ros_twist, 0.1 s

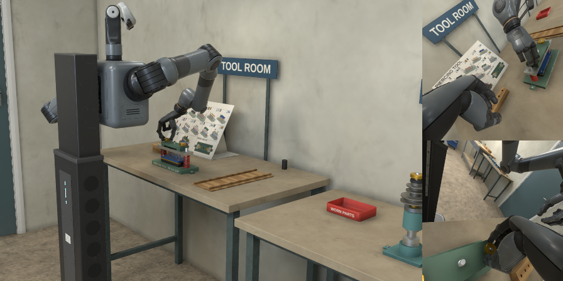R 402 152 933, 1 0 -100, -64 77 0, 21, tips 16 27 123, 25 66 125, 6 64 125, -13 41 62. L 378 387 1016, 0 0 -100, -89 46 0, 18, tips 17 -29 124, 25 -64 125, 6 -64 125, -13 -40 67. Base. Camera -890 -1736 1393, 62 75 -20, 77 -64 1

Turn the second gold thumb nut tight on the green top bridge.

right_twist: {linear: {x: 0.003, y: 0.004, z: -0.003}, angular: {x: 0.04, y: 0.00, z: -2.01}}
right_gripper: {position: 0.006}
right_thumb: {thumb_x: -0.001, thumb_y: 0.010, thumb_z: 0.000}
right_index: {index_x: -0.010, index_y: -0.010, index_z: -0.009}
right_middle: {middle_x: 0.000, middle_y: -0.013, middle_z: 0.000}
right_ring: {ring_x: 0.000, ring_y: 0.000, ring_z: -0.013}
left_twist: {linear: {x: 0.000, y: 0.000, z: 0.000}, angular: {x: 0.00, y: 0.00, z: 0.00}}
left_gripper: {position: 0.018}
left_thumb: {thumb_x: 0.000, thumb_y: 0.000, thumb_z: 0.000}
left_index: {index_x: 0.000, index_y: 0.000, index_z: 0.000}
left_middle: {middle_x: 0.000, middle_y: 0.000, middle_z: 0.000}
left_ring: {ring_x: 0.000, ring_y: 0.000, ring_z: 0.000}
cmd_vel: {linear: {x: 0.000, y: 0.000}, angular: {z: 0.00}}
